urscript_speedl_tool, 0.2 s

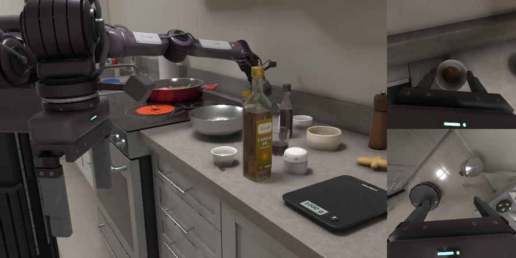R -145 218 431, 0 100 0, -17 0 -99, 110. L 312 385 1566, 49 87 9, 17 0 -99, 75. Base. Camera 426, -1 29 96, 100 4 0

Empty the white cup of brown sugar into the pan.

speedl(in_tool([0.000, 0.000, 0.000, 0.00, 0.00, 0.00]), a=5) # right
rq_move(0) # right
speedl(in_tool([-0.008, -0.005, -0.005, 0.00, 0.00, 0.00]), a=5) # left
rq_move(105) # left
set_base([0.000, 0.000, 0.00])
